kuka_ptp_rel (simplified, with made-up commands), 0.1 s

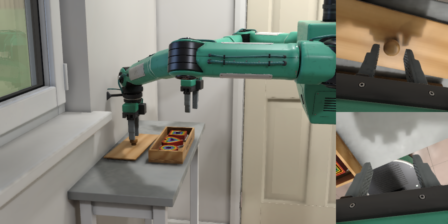R joints 90 52 -94 113 -92 85 -104, 533 -242 101, 0 1 -100, -26 -97 -1, 66. L joints 92 6 -109 60 102 -75 52, 707 -3 50, 0 0 -100, 0 -100 0, 40. Torso joints 562. Base. Camera 296 1447 484, 19 -96 -23, -98 -19 -1

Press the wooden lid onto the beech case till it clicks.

L: PTP_REL {A1 -0.68, A2 -0.20, A3 -0.05, A4 -0.44, A5 -0.41, A6 0.37, A7 -0.11}
